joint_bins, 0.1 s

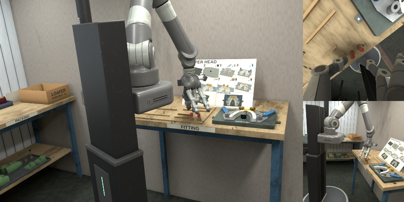R joints -46 35 -33 130 31 31 84, 438 100 81, -2 -4 -100, -34 -94 4, 32, tips 0 -29 176, 30 123 158, 0 26 178, -30 122 159. Torso joints 852. Base. Camera -561 -864 523, 59 76 -27, 77 -63 -9

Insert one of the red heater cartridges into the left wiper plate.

128 128 128 128 129 127 128 52 128 128 128 128 128 128 128 128 128 128 128 128 128 128 128 128
